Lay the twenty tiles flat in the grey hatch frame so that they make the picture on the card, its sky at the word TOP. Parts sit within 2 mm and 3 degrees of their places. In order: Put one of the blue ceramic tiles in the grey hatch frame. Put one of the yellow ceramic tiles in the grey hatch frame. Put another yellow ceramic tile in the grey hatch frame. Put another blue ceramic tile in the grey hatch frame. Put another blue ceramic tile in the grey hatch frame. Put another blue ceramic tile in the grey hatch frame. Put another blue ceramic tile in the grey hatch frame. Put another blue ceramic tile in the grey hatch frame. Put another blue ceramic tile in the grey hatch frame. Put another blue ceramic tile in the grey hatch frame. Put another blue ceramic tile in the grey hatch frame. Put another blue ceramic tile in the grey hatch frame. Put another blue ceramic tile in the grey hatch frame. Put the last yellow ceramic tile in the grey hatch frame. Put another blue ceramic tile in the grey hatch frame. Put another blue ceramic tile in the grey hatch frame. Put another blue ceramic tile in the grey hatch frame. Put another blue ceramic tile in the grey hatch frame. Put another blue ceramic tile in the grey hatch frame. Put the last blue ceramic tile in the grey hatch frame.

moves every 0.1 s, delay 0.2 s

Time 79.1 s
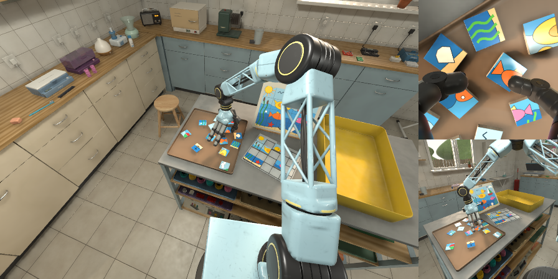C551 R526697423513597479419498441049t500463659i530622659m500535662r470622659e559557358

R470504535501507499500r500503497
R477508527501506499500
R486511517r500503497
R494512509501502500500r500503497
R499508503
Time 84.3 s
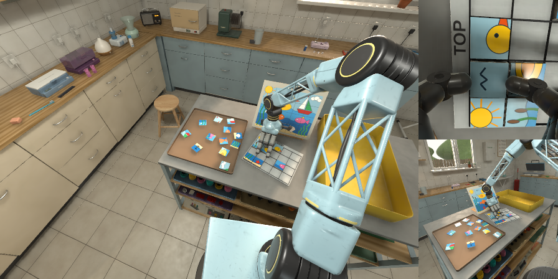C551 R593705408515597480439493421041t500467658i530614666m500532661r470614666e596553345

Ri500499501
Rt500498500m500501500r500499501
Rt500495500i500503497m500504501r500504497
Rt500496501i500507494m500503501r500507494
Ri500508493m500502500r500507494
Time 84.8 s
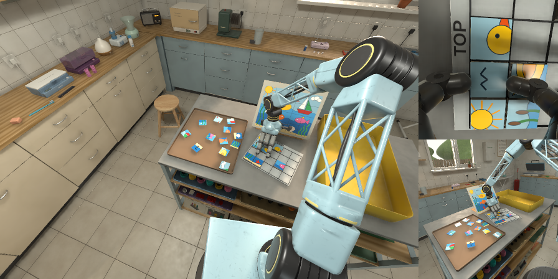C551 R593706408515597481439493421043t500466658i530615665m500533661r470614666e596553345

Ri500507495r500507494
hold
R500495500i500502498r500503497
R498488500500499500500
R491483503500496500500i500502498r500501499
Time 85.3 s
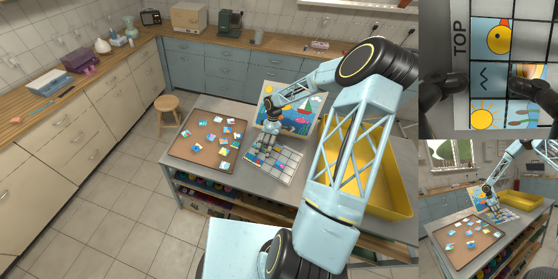C551 R593706408515597480439493421049t500463659i530624658m500535661r470624658e596553345

R482482506500492500500i500504496
R468485511500487500500
R456490515500483499500
R446495519501479499500
R441499520501477499500
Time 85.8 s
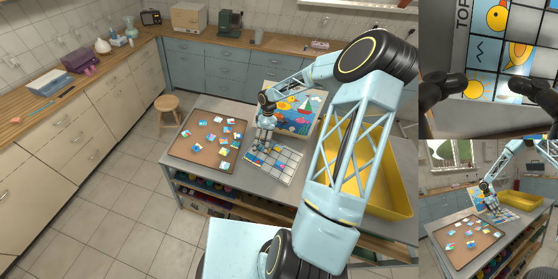C551 R583698412518597483452494412049t500463659i530622660m500535661r470623659e592549344

R443500518501477500500
R448502517501479500500
R458505515501483500500
R468508511501487500500
R481511506501492500500
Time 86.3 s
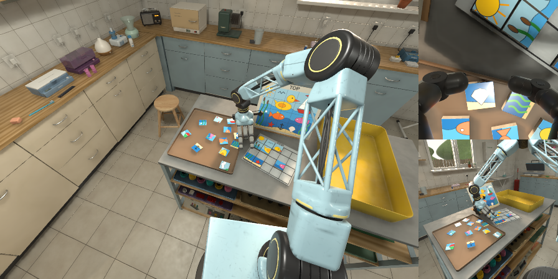C551 R554697423524597493491495401049t500463659i530622660m500535661r470623659e578552351

R491512503501496500500
R497508501
hold
R500499500
hold
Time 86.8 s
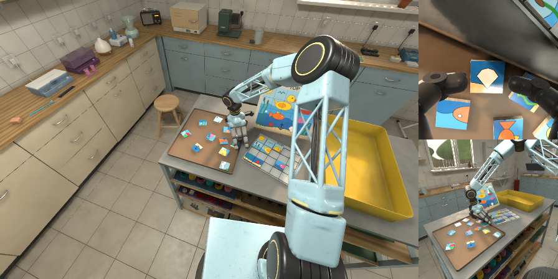C551 R546702425525597496501496400049t500463659i530622660m500535661r470623659e572556355

R500501500
R500506500
R500510500
R500510500
R500507500t500501499i500503497m500498499
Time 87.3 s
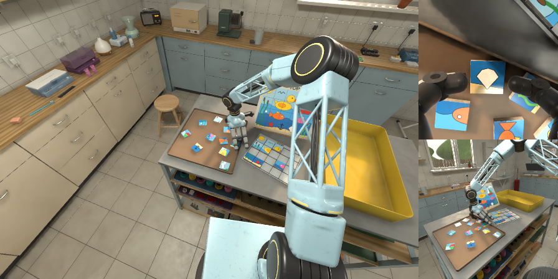C551 R546704425524597496501496400049t500463659i530622660m500535661r470623659e572557356

R500505500t500505499m500495499
hold
Rm500495500
hold
Rt500503499m500498499r500501499
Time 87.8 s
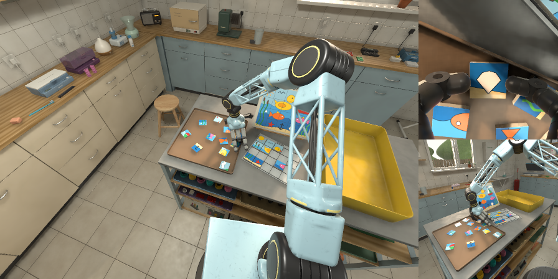C551 R546707425524597496501496400042t500466658i530621660m500531660r470623659e572559357

Ri500501499r500499500
Rr500498501
Ri500499500r500499501
R500499500r500501499
R500495500
R500489499500501500500
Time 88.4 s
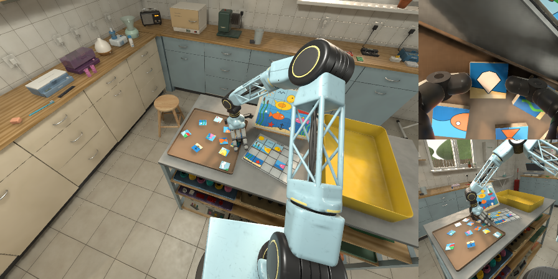C551 R546707425524597496501496400041t500467658i530617663m500532660r470618663e572559357

R502485497500506500500i500505496r500498501
R504483495500513500500i500505496r500497502
R507485492500522500500
R509489489500529500500
R511492487500534500500r500499501
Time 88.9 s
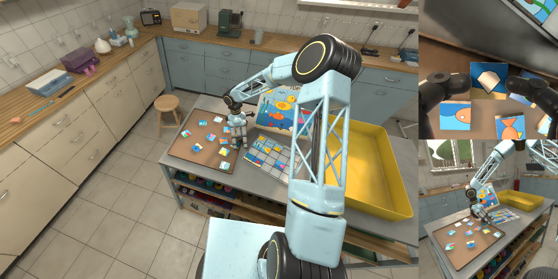C551 R547700424524597493487496401041t500467658i530616664m500532660r470617663e572555355

R511493485500538500500
R512496484499539500500
R512498485499538501500
R513499485500538501500
R513499484500538500500
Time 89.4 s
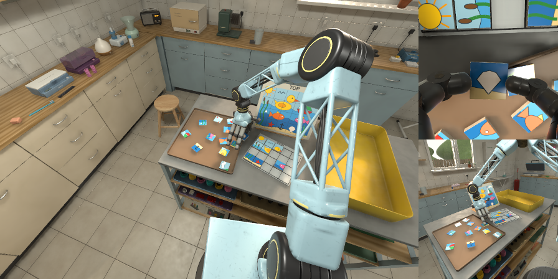C551 R553697416514597480428497431041t500467658i530617664m500532660r470616664e574551351

R512499484499538500500
R512500485499538501500
R513499484500538501500
R512499483500538501500
R513499483499538500500
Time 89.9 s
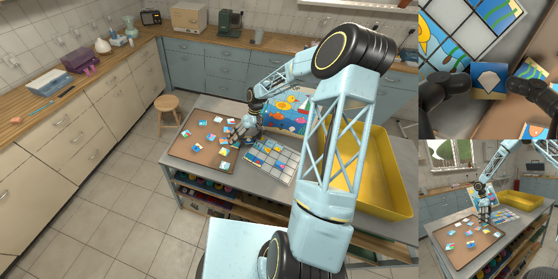C551 R559697407497597476400496497041t500467658i530617664m500532660r470616664e578546346

R512500483499538500500
R512500483500538501500
R512499483500538501500
R513500483500538500500
R512500483500538500500
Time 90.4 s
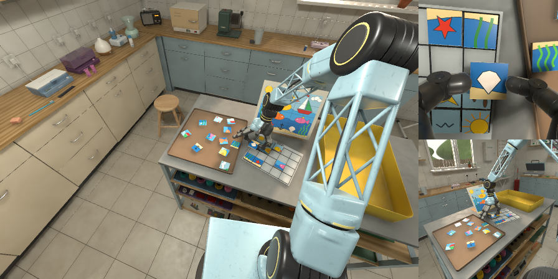C551 R565697398482597484423496564041t500467658i530617664m500532660r470616664e583540339

R511499482500538500500
R511499482500538500500
R511500483500538500500
R511500483500538500500
R511499482500538500500
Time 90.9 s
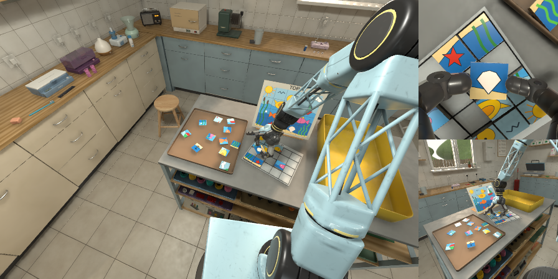C551 R571697389476597500486496599041t500467658i530617664m500532660r470616664e584532329

R510499482500538500500
R510500483500538500500
R511500483500538500500
R510500483500538500500
R510500483500538500500
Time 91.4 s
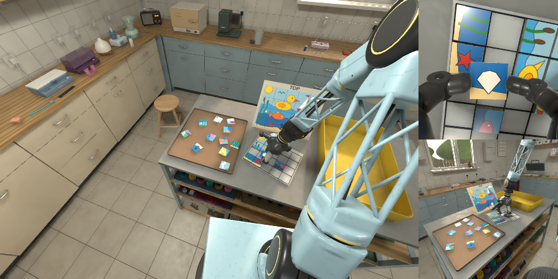C551 R577697380482597516556496583041t500467658i530617664m500532660r470616664e583525321

R509500483500537499500
R509500483500537499500
R509500484500538500500
R510501484500538500500
R510502484500538499500
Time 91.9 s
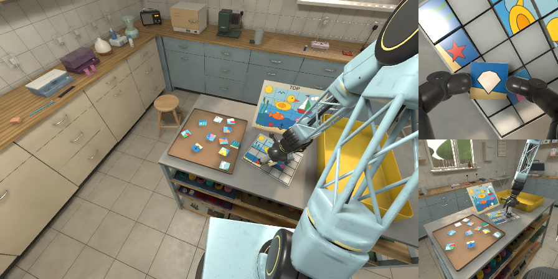C551 R583697371497597524597496525041t500467658i530617664m500532660r470616664e581521315

R509503485500537499500e492499503
R508505486499534500500e496502506
R507507488499529500500e499504508
R506509491500523499500e502506509
R504510494500516499500e506508509
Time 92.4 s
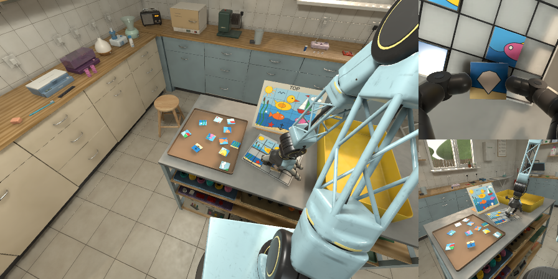C551 R588699363513597520590497457041t500467658i530617664m500532660r470616664e578520315

R502509497500508500500
R501507499
R500504499
hold
hold
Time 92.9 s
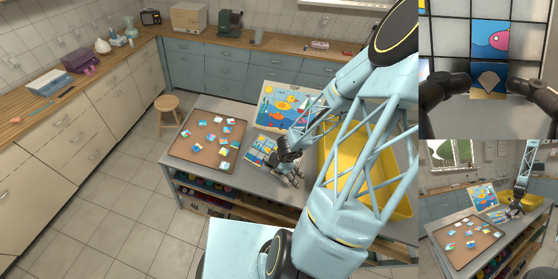C551 R590703360517597517580496440041t500467658i530617664m500532660r470616664e582524319

R500505499501500498500
R500509499503500498500
R500508501
R500505502t500501500i500502498
Rt500501500i500501499m500499500
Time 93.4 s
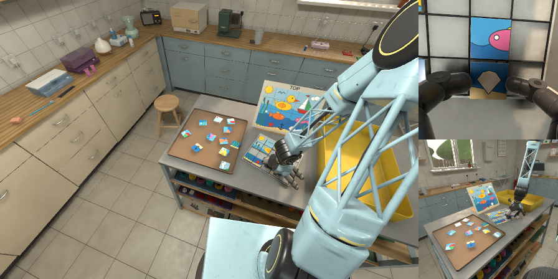C551 R590706360519596519580496440041t500467658i530617664m500532660r470616664e586526320

R500502500t500499500i500501500m500501500
R500501500
Rt500498500m500502500
Rt500498500i500501500m500502500
Rt500496500i500498502m500504502
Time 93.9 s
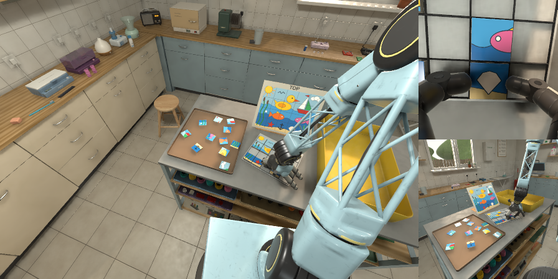C551 R589707361519596520580497440042t500467658i530616664m500532660r470616664e589528322

Rt500495500i500499501m500502501
Rt500497501i500503497r500504497
R500499500i500507494r500506495
R500493500i500505495r500507494
R498487501i500509493
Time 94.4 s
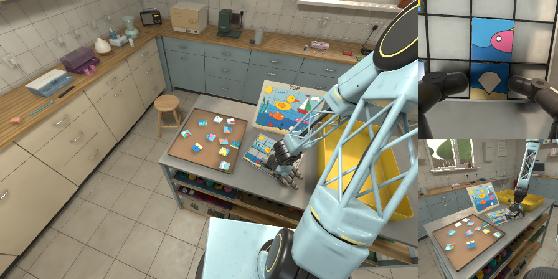C551 R589707361519596520580497440049t500463659i530616664m500535661r470618663e589528322

R491482507500497500500i500508493r500503497
R482480515500494500500i500508493
R469483525500490500500i500504496r500501499e471490497
R457489533499487500500i500501499r500501499e477498505
R451496539499485500500
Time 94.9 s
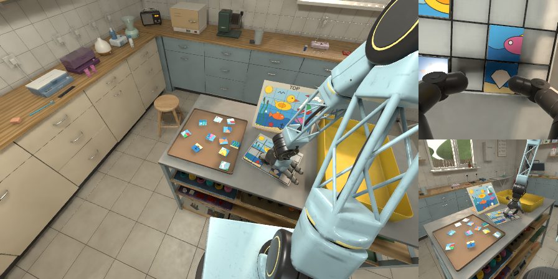C551 R584699366518596521583497445050t500463659i530624657m500535661r470624657e579522318

R447499542499484500500
R446499543499483500500
R447500543500483501500
R447500543500483501500
R447500543500483501500
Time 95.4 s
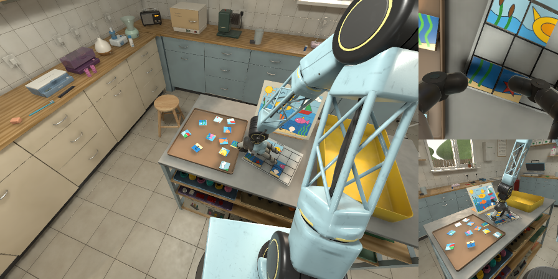C551 R557697387512597523596495471050t500463659i530625657m500535661r470624657e570525325

R448500541500484501500
R452501538500485501500
R460504532500487501500
R470508525500490501500
R482511516501494501500
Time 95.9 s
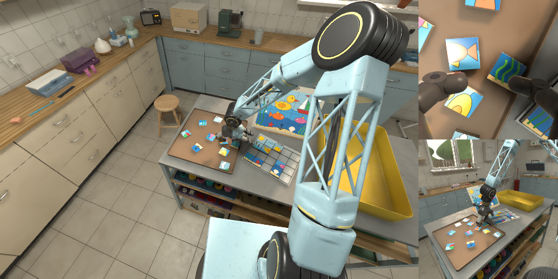C551 R529697409504597524600496501050t500463659i530625657m500535661r470624657e571536338

R492512508501497500500
R497508502
hold
hold
hold
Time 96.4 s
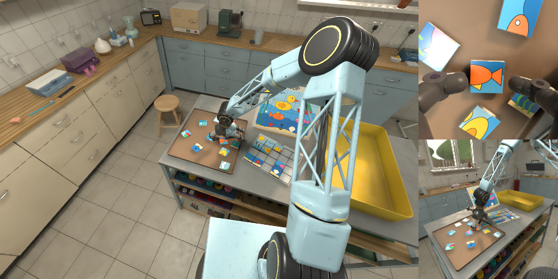C551 R522702415502597524600496509050t500463659i530625657m500535661r470624657e569544346

R500506500
R499511499
R499511499
R500507499t500502499m500498499
R501504500t500505499m500495499
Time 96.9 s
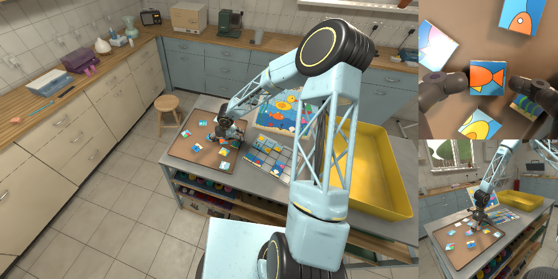C551 R522705415502597524600496509050t500463659i530625657m500535661r470624657e568545347

R500502500
R500501500
Rm500496499
Rt500503499m500499499
Rt500504499i500497502m500497499r500498502
Ri500496503r500497503
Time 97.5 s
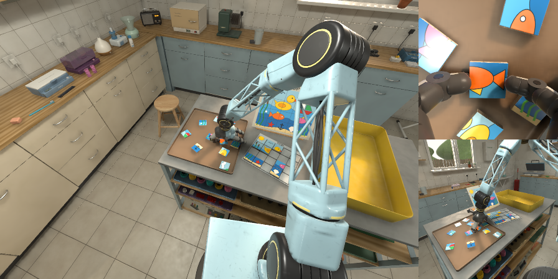C551 R522707415502597525600496509041t500467658i530625657m500531661r470624657e567547349

Rt500503499i500495504r500496504
R500499500i500495504r500495504
R500495500r500494505
R501489499500499501500
R504483497500494500500i500498502r500496503
R510481495500489500500
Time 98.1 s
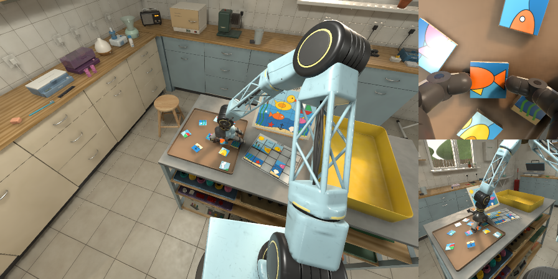C551 R522706415502597525600496509041t500467658i530618662m500532661r470620661e568546348

R516483493500481500500
R521488490500475501500
R523493489500473501500
R523497489500473500500e549507487
R523498489499473500500e551513488
